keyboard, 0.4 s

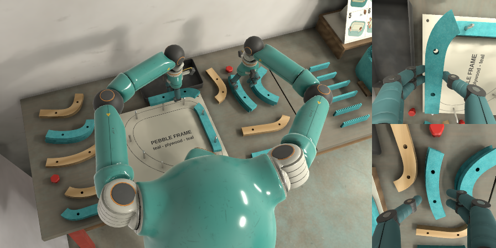R 290 1240 939, 1 100 0, 93 -1 38, 48, tips 0 -33 146, 12 32 147, -12 32 147. L -1 1209 858, 0 100 0, 33 0 -94, 29, tips 0 23 145, 12 -23 146, -12 -23 146. Base. Camera 1325, 3 86 51, 100 -4 0

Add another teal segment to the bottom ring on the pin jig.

R> f6 L> f3 x15
